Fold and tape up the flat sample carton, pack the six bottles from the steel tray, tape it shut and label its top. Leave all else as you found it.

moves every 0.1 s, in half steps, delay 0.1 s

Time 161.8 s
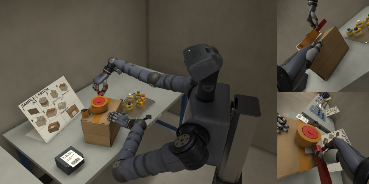C533 R430712574488599495424487437000t541543621i519563628m503544621r488552619l473556609e519678557 L467741522468590531564545437030t556396574i527357597m505346602r482355597l460377585e479708412

R502530510484498502500 Ll501500500
R501514504
R500502500 Lm500504504l500501501
hold
hold
hold
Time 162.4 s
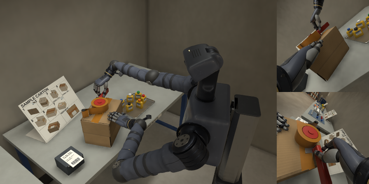C533 R430717575487598486424481438000t541543621i519563628m503544621r488552619l473556609e516673555 L467741522468590531564544437030t556396574i527357597m504346601r482355597l460377585e479708412

Lm500504505
R502500501t483533482
hold
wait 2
R500500500500500500500t491518493i500483495m501497498
Rt500499500i500499500m500499500
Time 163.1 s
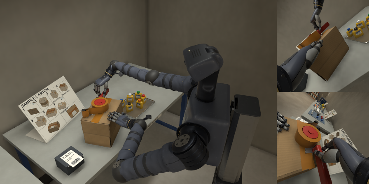C533 R430717575487598486424481438000t541543621i519563628m503544621r488552619l473556609e517674556 L467741522468590531564545437030t556396574i527357597m504346602r482355597l460377585e479708412

Ri500501500m500502500r500502500l500502500 Lm500505505
Rt499498500i500503500m499503500r500503500l500503500
Rt498497500i500504499m499505500r500505500l500505500 Lr501503503
Rt496491501i500508499m499508501r500505500l500508500
Rt485480504i501513498m499521504r499515502l498515501
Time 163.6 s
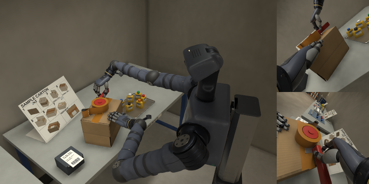C533 R430717575486598486424481438003t542540620i519567628m503548621r488556619l473560609e517674556 L467741522468590531564545437030t556396574i527357597m504347602r482355597l460377585e479708412

Rt475468502i502515497m499523503r500519502l499518501
Rt480473502i502514498m500528503r499523502l500520501
R499502502t485479499i501508499m501518501r501514501l501512500
Rt488488498i501503500m502513500r500509500l501507499 Lm501505505r500503504
Rt489493499l500503499
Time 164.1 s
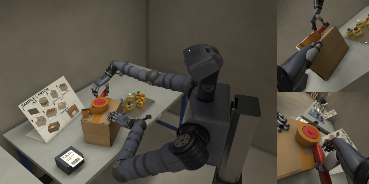C533 R430717575487598486424481438063t518505624i521585625m502580625r487582622l472584610e517674556 L467741522468590531564544437030t556396574i527357597m504347602r483355597l460377585e479708412

Rt491496499i500501500m501504500r500504500l500503500
Rt495499500
Rt498501500l500501500 Lm500505506r500502503
Rt500502501
R500492500t501504501l500501500 Lr500502502
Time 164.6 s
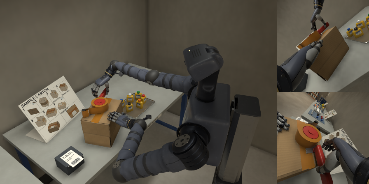C533 R430717575487598486424481438071t509500623i521586625m504585625r487586622l472587609e517674556 L467741522468590531564544437030t556396574i527357597m504347602r482355598l460377585e479708412

R500478500t502504501
R498462500t503505501
R500448498t503505500
R499454496500508498500t503504500
R499476496496520493500t503503500 Lm500504504
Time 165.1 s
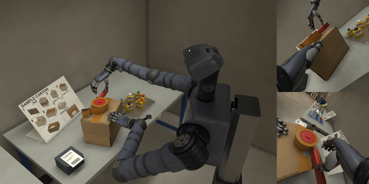C533 R430707575486598486424481438065t513506624i521586625m504585625r487586622l472588609e517673557 L467741522468589531564545438029t556396574i527357597m504347603r482356599l460377585e479708412

R501492498493530489500t502502500i500499500l500499500e529534517
R499496496493534489500 Lr500501500
R500498494493536489500
R499498494493536489500 Lr501501499
R499500496495536489500m500499500r500499500 Lm501504504r501500498
